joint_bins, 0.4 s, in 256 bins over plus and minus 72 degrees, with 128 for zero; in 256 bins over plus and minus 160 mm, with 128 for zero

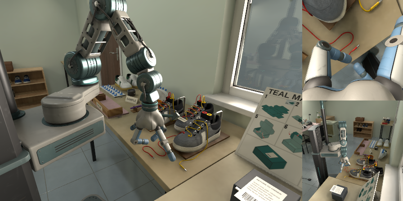R joints -27 111 31 123 0 26 113, 242 -246 48, 0 0 -100, -95 30 0, 13, tips 0 -16 128, 128 0 134, 0 16 127, -128 0 134. Torso joints 591. Base. Camera -229 -583 456, 77 54 -35, 58 -82 0

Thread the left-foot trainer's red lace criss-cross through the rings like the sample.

131 126 145 125 128 114 127 21 128 128 128 129 128 127 128 128 128 127 128 127 128 128 128 128
